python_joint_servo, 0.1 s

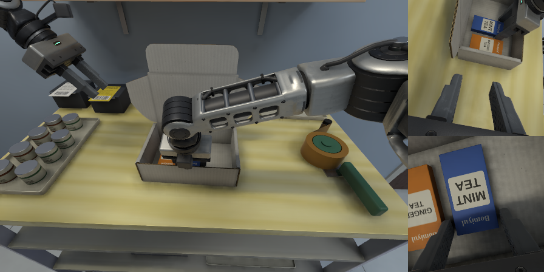R joints 96 6 -108 94 76 -74 -83, 447 36 25, 31 -2 -95, -9 -100 -1, 59. L joints 99 47 -87 60 128 -94 -77, 532 260 206, -6 -61 -79, -100 8 1, 36. Torso joints 308. Base. Head 0 41. Camera 124 0 409, 75 0 -66, 0 -100 0
right.servo_j([1.680, 0.098, -1.880, 1.642, 1.332, -1.287, -1.442])
right.gripper.move(0.059)
left.servo_j([1.724, 0.829, -1.522, 1.040, 2.238, -1.647, -1.336])
left.gripper.move(0.036)
torso.move(0.308)
base.move(0.000, 0.000, 0.000)
head.move(-0.001, 0.721)

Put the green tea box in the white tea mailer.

right.servo_j([1.747, 0.124, -1.814, 1.667, 1.403, -1.349, -1.474])
left.servo_j([1.724, 0.829, -1.522, 1.041, 2.237, -1.647, -1.335])
